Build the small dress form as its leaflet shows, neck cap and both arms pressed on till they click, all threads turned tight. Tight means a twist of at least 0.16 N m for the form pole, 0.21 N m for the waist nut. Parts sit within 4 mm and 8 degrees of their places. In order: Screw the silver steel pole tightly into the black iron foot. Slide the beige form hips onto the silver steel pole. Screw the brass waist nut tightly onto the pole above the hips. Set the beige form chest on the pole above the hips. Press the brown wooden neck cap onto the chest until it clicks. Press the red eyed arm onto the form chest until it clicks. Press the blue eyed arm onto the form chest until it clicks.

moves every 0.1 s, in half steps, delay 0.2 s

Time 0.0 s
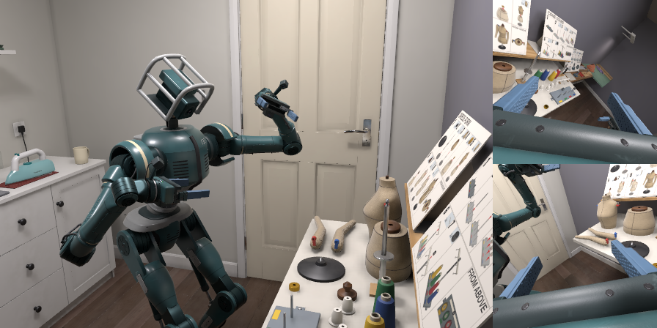C515 R456593536580516558559503419110e365638530 L522547593521512403413457476110e540595688

hold
R500496500 L500496500
R500488500e500488500 L500488500e500488500
R500474500e499474502 L500476500e499474502
R500462500e499460502 L500462500e499460502
R500454500e501454498 L500452500e501454498
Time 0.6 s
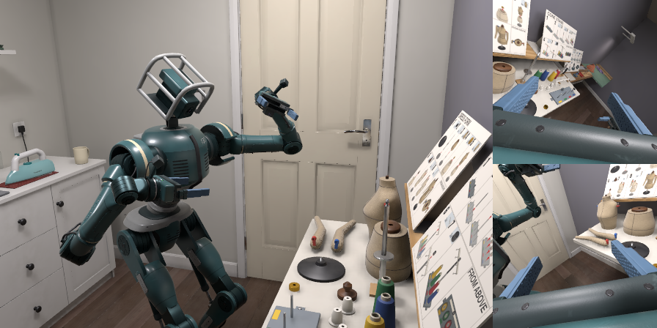C515 R456591536580516558559503419110e365637530 L522545592520512403413457476110e540594688

R500444500e501448494 L500444500e502448492
R500448500e500450496 L500448500e500450496
R500456500e500456500 L500454500e500456500
R500460500e501460503 L500458500e499458502
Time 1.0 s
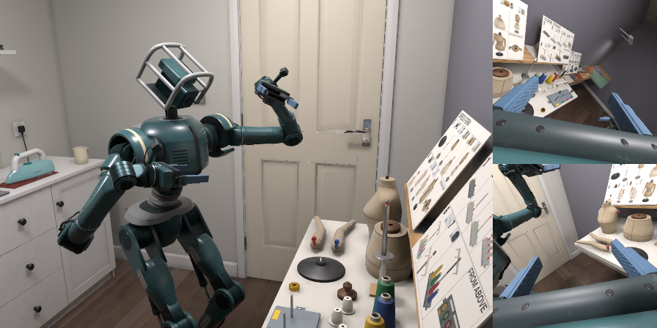C515 R456581536580516558559503419110e365627529 L521534593521512403413457476110e541585687

R500454500e501456498 L500454500e500456500
R500456500e500458500 L500458500e500458500
R500458500e500458500 L500460500e499458502
R500460500e499458502 L500460500e499460502
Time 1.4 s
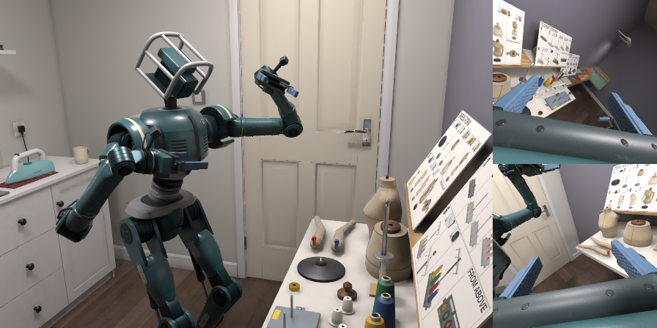C515 R456571536580516558559503419110e365618529 L521525593521512403413457476110e541575687

R500458500e500458500 L500456500e500458500
R500458500e500458500 L500458500e500458500
R500458500e500458500 L500460500e500460500
R500458500e500458500 L500458500e500458500
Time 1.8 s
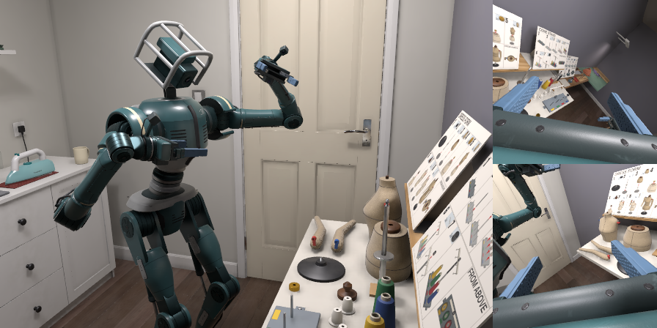C515 R456562536580516558559503419110e365609529 L521516593520512403413457476110e541566687

R500460500e500460500 L500460500e500460500
R500468500e500466504 L500468500e500466504
R500480500e498474508 L500480500e498476508
hold
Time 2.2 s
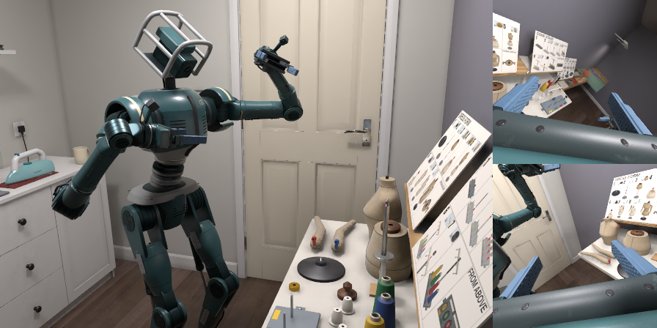C515 R456554536580516558559503419110e365600529 L521508593520512403413457476110e541557687

hold
hold
hold
hold
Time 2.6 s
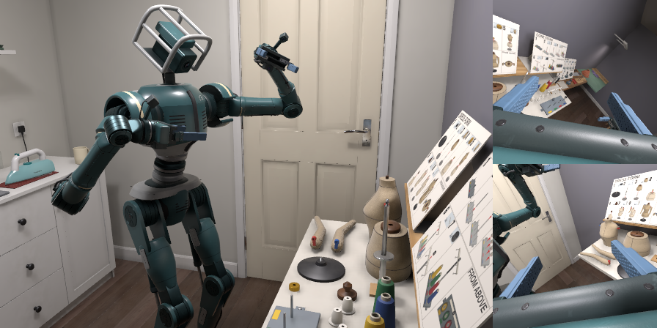C515 R456553536580516558559503419110e365597530 L522506593521512403413457476110e540554688

B501499501
B507496504
B516491511
B527485518
B536480524
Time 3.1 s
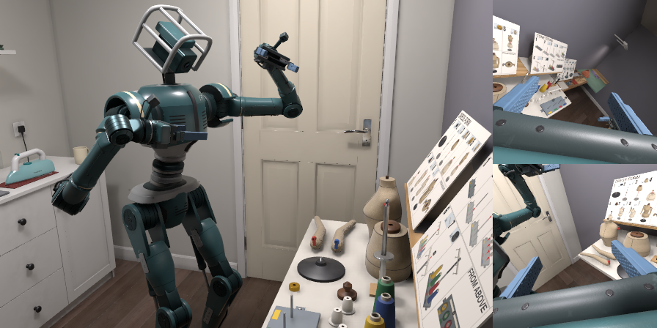C515 R457552535579516559559503419110e366597529 L522506592521512403413457476110e540554688

B545475530
B551472534
B556469538
B559468540
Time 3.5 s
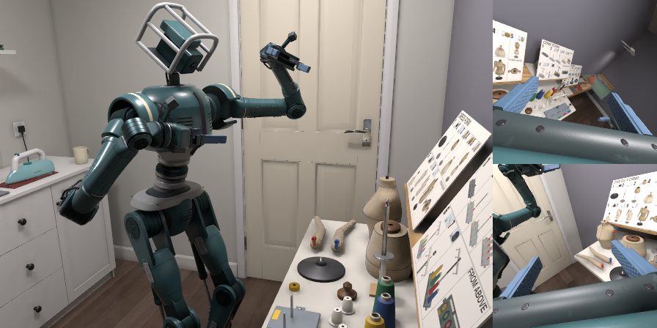C515 R472552521575516565565503424110e379597511 L532506583529512405415457469110e543554681

B560467540
B559468539
B556470537
B550473534
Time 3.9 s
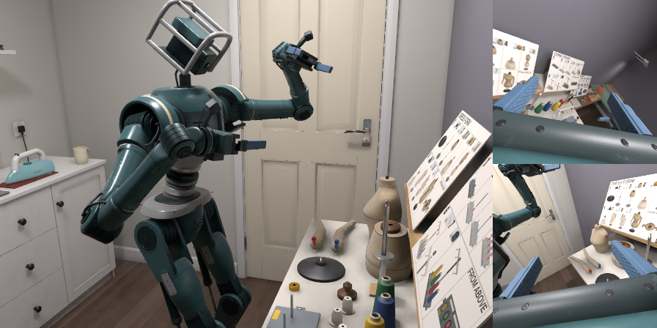C515 R496552502567516573573503432110e404597481 L549506570539512409419457459110e548554669

B543476530
B536480525
B526485518
B516491511
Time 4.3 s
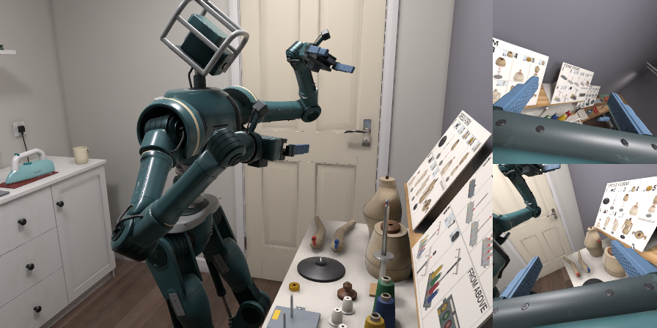C515 R518552489559516579580503440110e430597458 L564506561548512413424457452110e554554659

hold
hold
hold
hold
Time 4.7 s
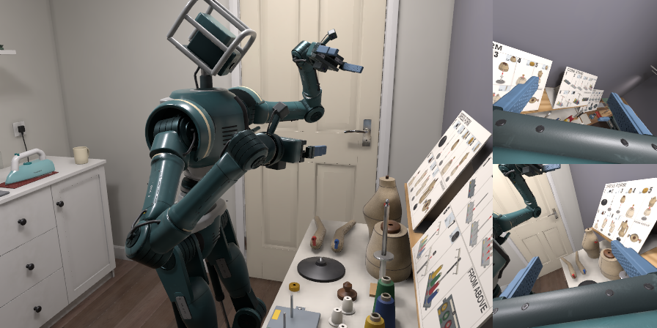C515 R524552485557516581581503442110e440597450 L569506559550512414425457450110e556554656

hold
hold
hold
R508506502490498497500 L502514496503502499500
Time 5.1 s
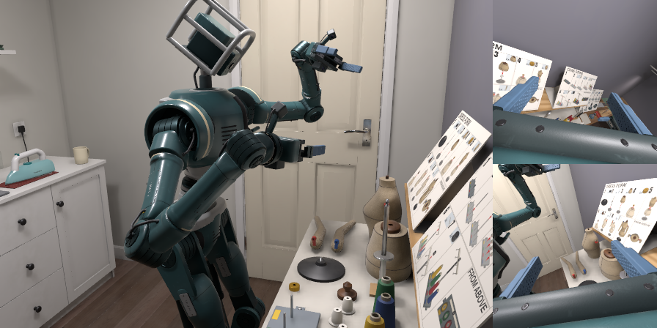C515 R524552486557516580581503442110e440597450 L568506560550512414425457450110e556554656

R521514507477494492460 L505534491507502499460
R541524513458488484460 L509566484514506499460
R558532515441482479460 L510594481522508498460
R572540519427474474460 L512618477527510496460
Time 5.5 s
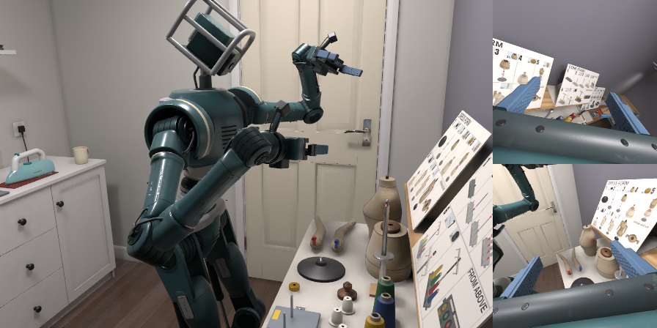C515 R527554487555523580583494444104e442595449 L569511558549515414424459449100e556556657

R580544521420468472460 L509630475530512496460
R582544522419460474465 L503634477531514497460
R582542522419454477500 L497632480529516497461
R581544519423446483500 L492632485529516497500
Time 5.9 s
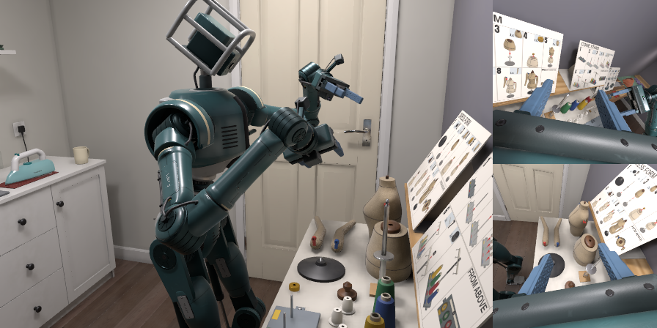C515 R542563490547554570586456476068e459586444 L571536553543531415419471448064e553564659

R581544519425440487500 L487632486529516497500e484528512
R579544518430436491500e603434536 L482632488529516497500
R577546517434432496500e590418535 L478634490526518498500
R572548514438428501500e586420547 L473630492526518498500
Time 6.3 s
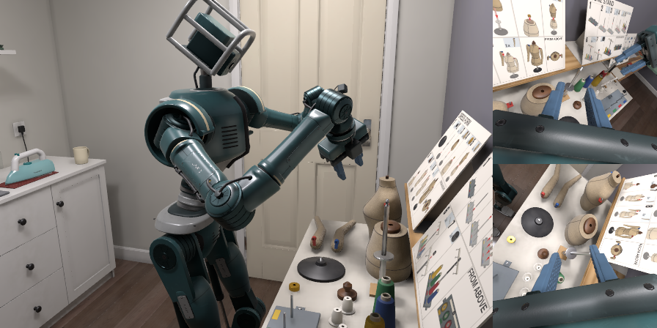C515 R559572494531582548577449538046e484576449 L570564550534547419413483453030e549571661

R570550513442426507500e585424562 L471630495526518498500
R566550513450430512500e577434572 L468628496526520498500
R556544510458438514500e566442575 L464630499525520500500
R541532509471454512500e545464563 L460626499525520500500
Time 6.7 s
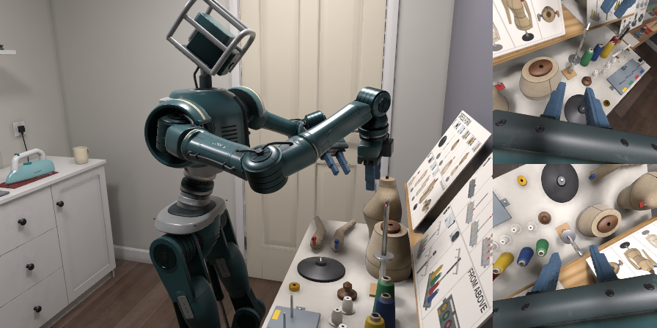C515 R574582497510598518544479587046e503559459 L564592548525562425407493463030e546578661

R526520507483470507500 L457626499525522500500
R511512504492486502500 L454626500525522500500
L453624502524522502500
R500502500500500500500 L454616505521522503500
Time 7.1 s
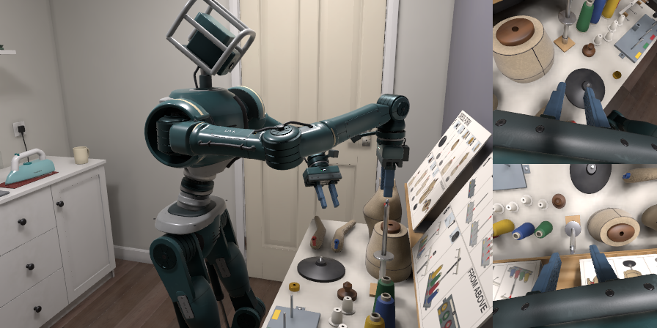C515 R582588498500600500517500598046e513551472 L556619547514574435403499477030e544585659

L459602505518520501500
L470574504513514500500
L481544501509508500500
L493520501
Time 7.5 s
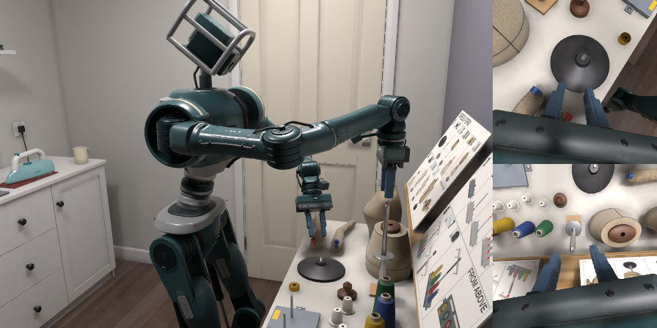C515 R582588498500600500517500599046e514551473 L547642548505583445400500492030e542593654

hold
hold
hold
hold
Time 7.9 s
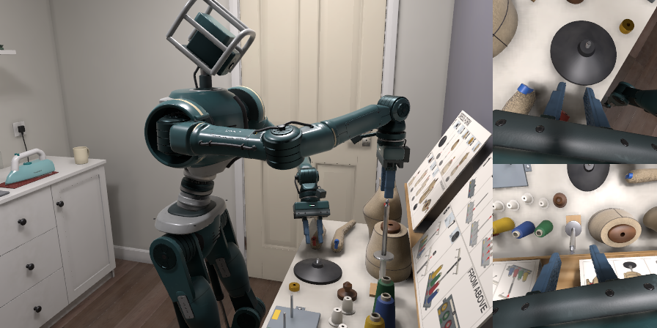C515 R582588498500600500517500599046e514551473 L545646548503585447400500494030e541595653

R501512498 L498504492500502500500
R503530495 L493508480500504500500e509504480
R502554492 L490518465500506500500
R502570492499500497500 L490524456500508500500
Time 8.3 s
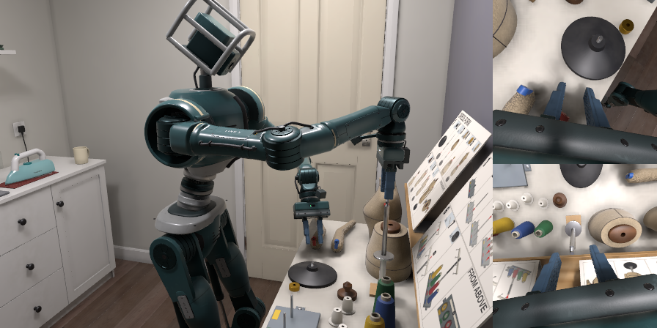C515 R582590498500600500517500599046e514551473 L545647547503585447400500495030e541595652

R501572494 L492530459
R501560498 L495530468
R500540500500500500500 L496528482
R499522502500500500460 L499522493
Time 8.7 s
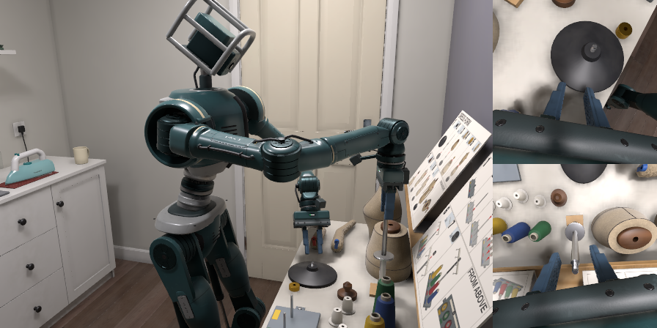C515 R583603496501600500517500599046e512557471 L543652539501585447400500499030e542599644

R500508500500500500460 L500516500
R500502500500500500460 L500508500499502502500
R500500500500500500464
hold
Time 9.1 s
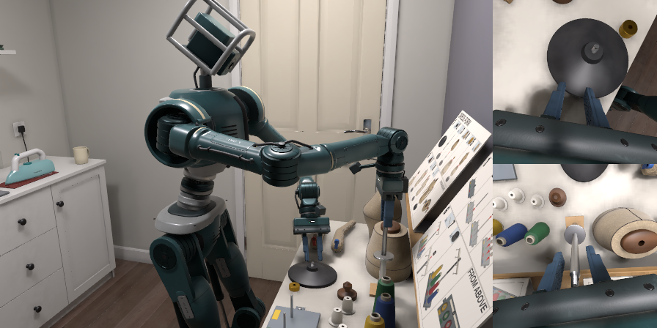C515 R583608497501600500517500599031e512560471 L543656537501585447400500499029e542601642

hold
hold
R501488498
R500476500
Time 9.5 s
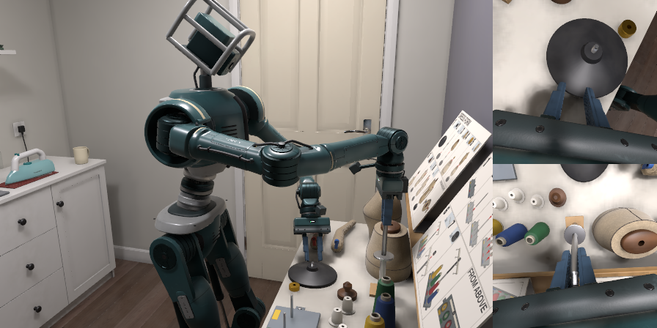C515 R583608497501600500517500599011e512560471 L543656537500584447400499500030e542601642

R493454501500496500500
R482440504500490500500
R458442511500478500500
R434456521499464502500e470484459
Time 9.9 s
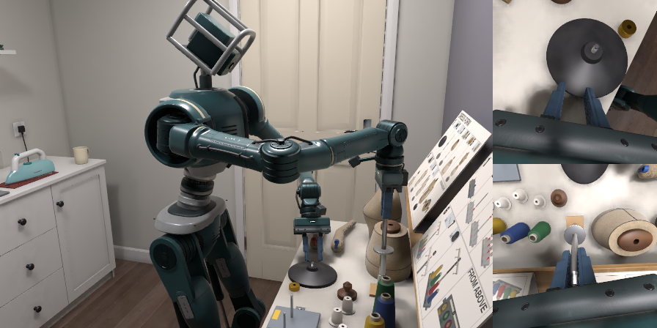C515 R582601497501600499515500599011e512558471 L543656537500585447400499500030e542601642

R414472537501452503500e466482454
R404482555502446501500e469484460
R406486572502442501500e477476471
R412484582500440500500e493476492
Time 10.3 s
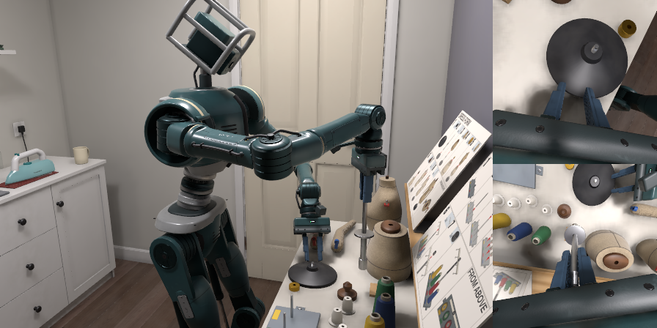C515 R567593503501600499488501599011e507554463 L543656537500584447400499500029e542601642

R422484581499444502500e506484506
R431486576501450503500
R449488556501462503500
R468490535500476500500
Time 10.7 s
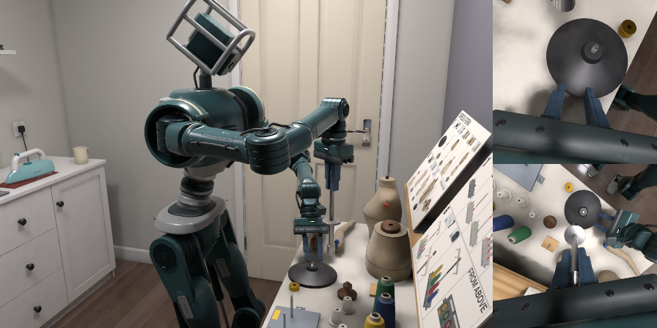C515 R549590519501600499449501586011e505550460 L543656537500585447400499500030e542601642

R487494516500490500500
hold
hold
hold
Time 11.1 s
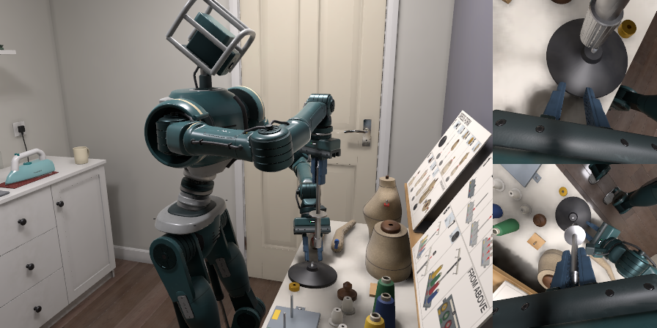C515 R543589526501600499437501577011e507549462 L543656537500585447400499500030e542601642

R496506495
R491514491
R485522485
R482528483
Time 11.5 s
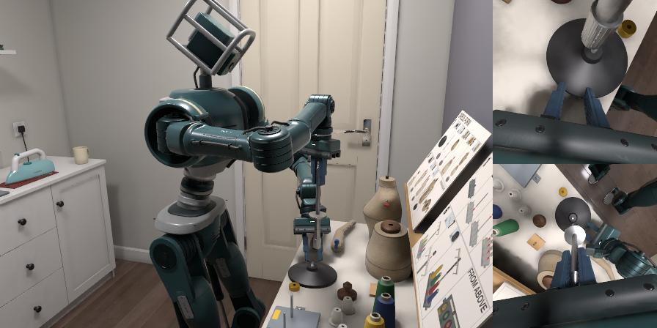C515 R543590525500600499437501577011e506549462 L543656537500584447400499500030e542601642

R482526483
R486518488
R494508494
hold
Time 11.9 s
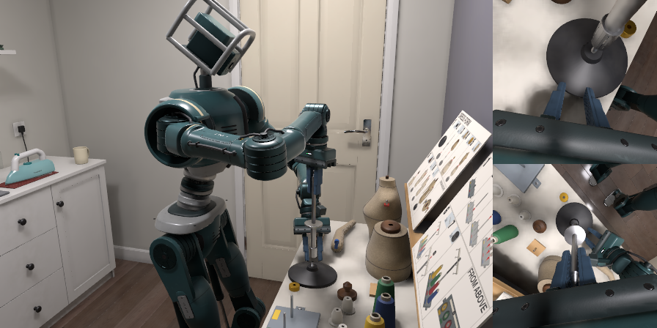C515 R539595522501600499437501577011e503553459 L543656537500585447400499500030e542601642

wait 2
R500502500
R503506499
R501512498
R500518500
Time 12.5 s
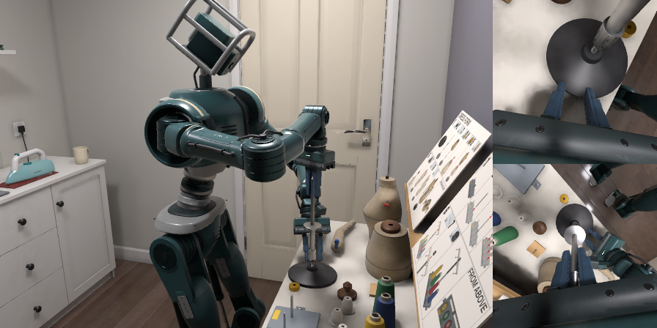C515 R539596522500600499437501577011e502553458 L543656537500585447400499500030e542601642

R500518500
R500516500
hold
hold
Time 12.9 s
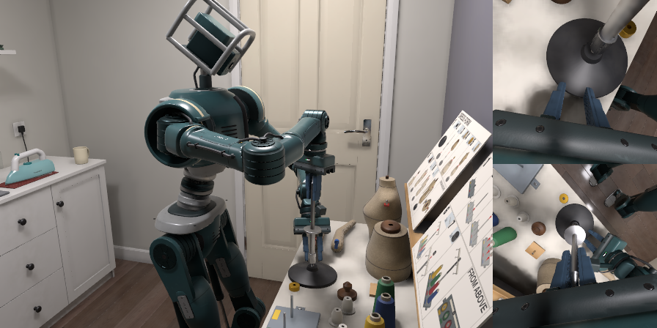C515 R539599521500600499437501577011e502555458 L543656537500585447400499500030e542601642

hold
R501508498
R501502498
R503498499
R502494501
R502496501
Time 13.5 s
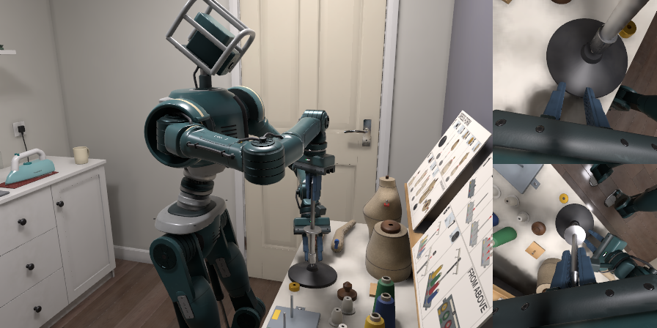C515 R539599521500600499437501577011e502555458 L543656537500584446400500500030e542601642

R503500499
R503508499
R502512501
R500514500
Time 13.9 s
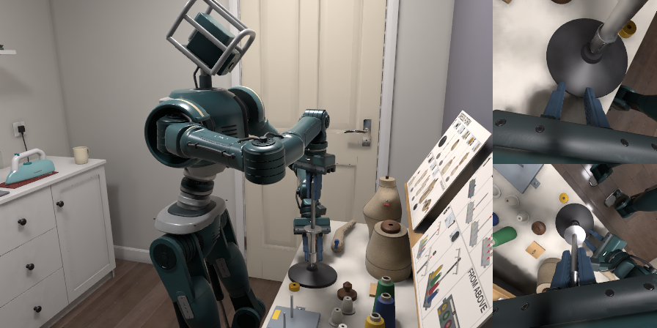C515 R539599522500600499437501577011e502555458 L543656537500585447400499500030e542601642

R500510500
R500506500
hold
hold
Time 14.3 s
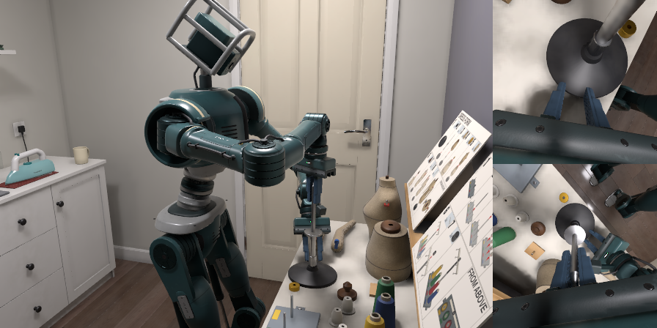C515 R540601521500600499437501577011e502556458 L543656537500585447400499500030e542601642

R500502500501546498500
R501504503501594498500
R501504503501618498500
R501504503501620498500
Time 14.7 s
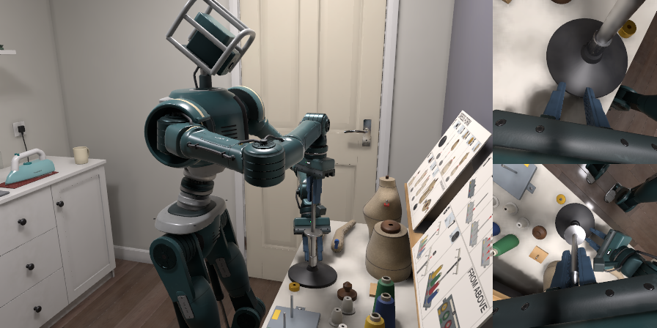C515 R540601521500600499455501589011e502556458 L543656537500585447400499500030e542601642

R503504504501620498500
R503504504501620498500
R504504505498620499500
R504502505498620499500
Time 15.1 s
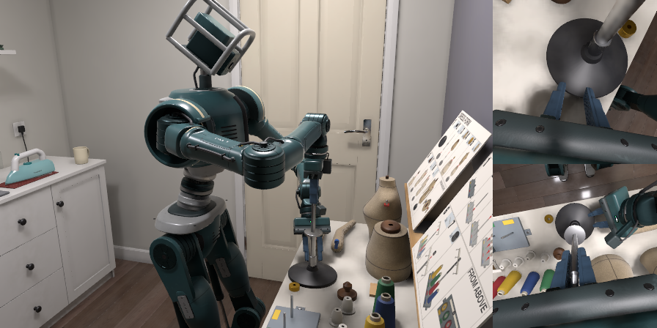C515 R540601521500600500538500592011e502557458 L543656537500585447400500500029e542601642

R505504503498622499500
R504504502499620497500
R504504500499620497500
R504504500498620499500
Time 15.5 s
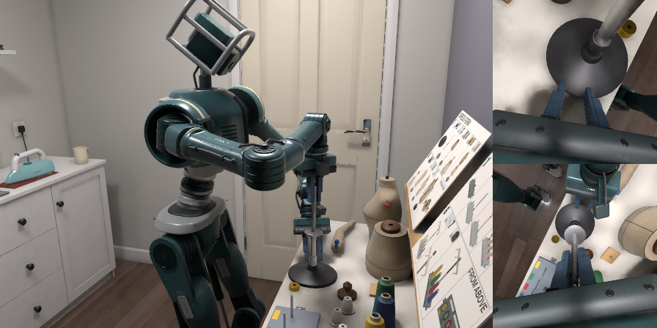C515 R540601522500600499595500531011e502558459 L543656537500585447400500500029e542601642

R504504500498620499500
R504504500500622500500
R504504500500620500500
R504504500500620500500e500502500
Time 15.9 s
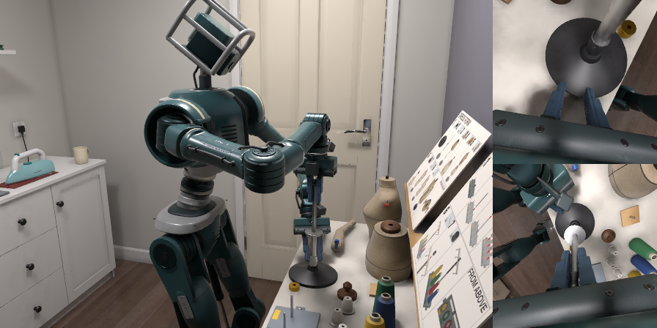C515 R540601521501600500585499448011e502559459 L543656537500584447400500500030e542601642

R503504499500620500500
R503504499500622500500
R503504499499622502500e501488498
R503504499499620502500e503478499
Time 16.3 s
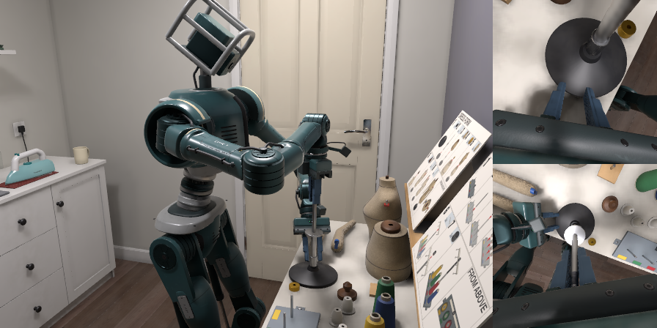C515 R540601521501600500516499401011e502560458 L543656537500584446400500500030e542601642

R503504499499620502500
R501502498501620503500
R501502498501620503500
R500502500502620501500
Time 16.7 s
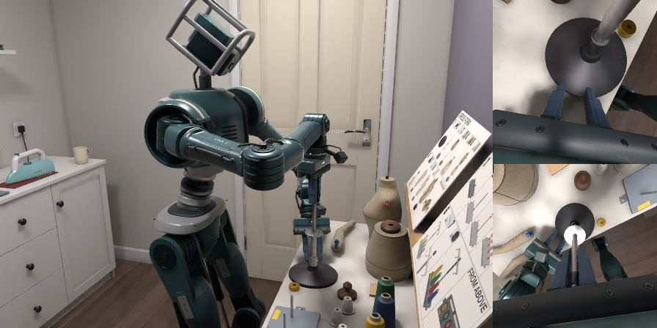C515 R540601521501600499435500424011e502558458 L543656537500584446400500500030e542601642

R500502500502620501500
R500502500502612501500
R498502499502572501500
hold
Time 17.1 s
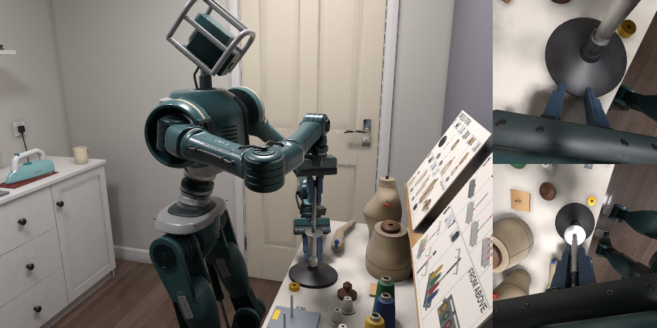C515 R540601521501600499400501500011e502559458 L543656537500584446400499500030e542601642

hold
R498502499502500501500
R500498500500500500500
hold
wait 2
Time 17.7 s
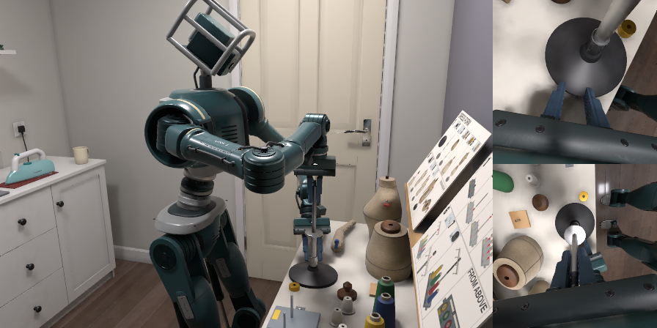C515 R540601521501600499402501522011e502560458 L543656537499584447400499500030e542601642

R498500499500496500513
R497504501502484501500
R500504500502444501500
R504502500502404501500
R504500500500382500500
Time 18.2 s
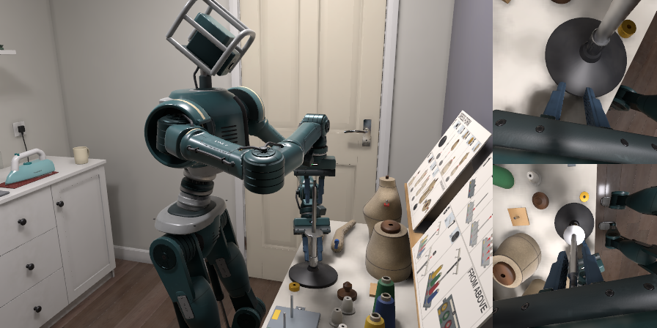C515 R540602521501600500401501513024e502560458 L543656537500585447400499500030e542601642

R502500501500378500500
R500500500500378500500
R501502498500378500500
R501502498500378500500
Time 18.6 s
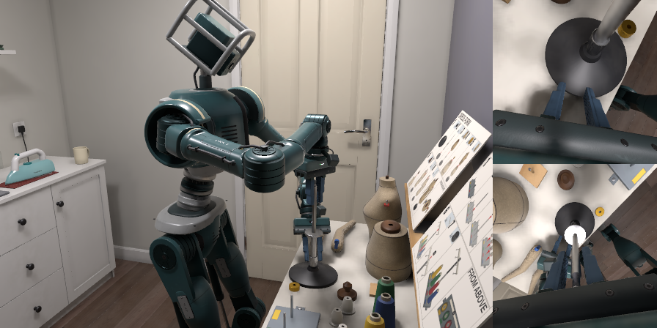C515 R540602521500600500424500435024e502559458 L543656537500584447400499500030e542601642

R500500500500378500500
R500500500500378500500
R500500500500378500500
R501500498500378500500
